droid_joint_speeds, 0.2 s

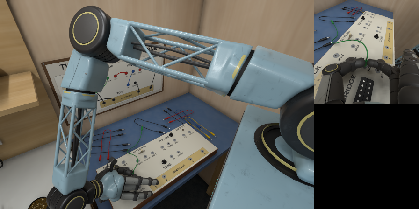R joints -2 81 34 108 -75 88 -82, 471 61 72, -15 -83 -54, -99 10 11, 2, tips 0 -16 159, 30 107 171, 0 10 160, -30 95 176. Torso joints 770. Base. Camera 182 341 724, 44 -68 -59, -84 -55 2

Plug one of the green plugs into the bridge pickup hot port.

[-0.01, 0.05, -0.02, -0.06, -0.02, -0.03, -0.03, 1.00, 0.000, 0.000, 0.000, 0.000, 0.000, 0.000, 0.000, 0.000, 0.000, 0.000, 0.000, 0.000, 0.000, 0.000, 0.000, 0.00]
